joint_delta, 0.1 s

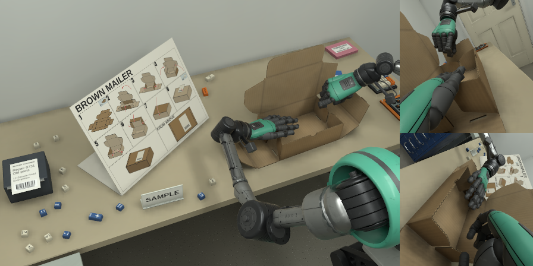R joints 52 48 -47 105 76 -58 -54, 538 -117 82, 42 1 -91, 6 100 3, 13, tips 17 27 106, 17 67 108, 6 43 74, -10 40 66, -21 39 59. L joints 40 25 -25 72 95 -81 -68, 512 93 6, -13 -42 -90, -14 90 -41, 26, tips 52 -105 75, 26 -139 102, 5 -153 102, -18 -145 98, -40 -123 84. Torso joints 232. Base. Camera -314 752 1089, 64 -31 -70, -43 -90 0

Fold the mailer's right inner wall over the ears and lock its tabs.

R521510523487559445537501t500500500i500500500m500500500r500500499l500500500 L501496497487499498497501t499500501i501495494m500500501r500500500l500501501 B500500500
